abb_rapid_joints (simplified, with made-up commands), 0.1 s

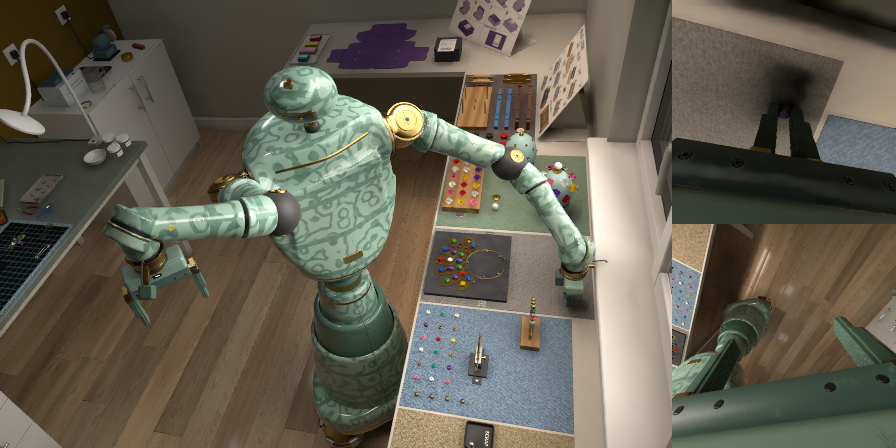R joints 118 -14 68 91 -1 154 27, 362 -448 584, 0 0 -100, 0 -100 0, 110. L joints 51 53 -77 52 99 -66 66, 449 515 18, 2 2 -100, 76 -66 0, 14. Torso joints 406. Base. Camera 1184 -343 1397, -70 21 -68, 43 89 -16
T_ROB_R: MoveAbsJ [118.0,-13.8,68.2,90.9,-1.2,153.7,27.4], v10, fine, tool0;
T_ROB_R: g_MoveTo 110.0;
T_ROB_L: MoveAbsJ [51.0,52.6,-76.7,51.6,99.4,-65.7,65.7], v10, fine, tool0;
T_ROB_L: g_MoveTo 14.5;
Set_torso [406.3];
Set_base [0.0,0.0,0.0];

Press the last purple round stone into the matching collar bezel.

T_ROB_L: MoveAbsJ [51.2,53.3,-76.8,52.9,99.3,-66.0,66.6], v60, fine, tool0;
T_ROB_L: g_MoveTo 0.2;
Set_base [0.0,0.1,0.0];
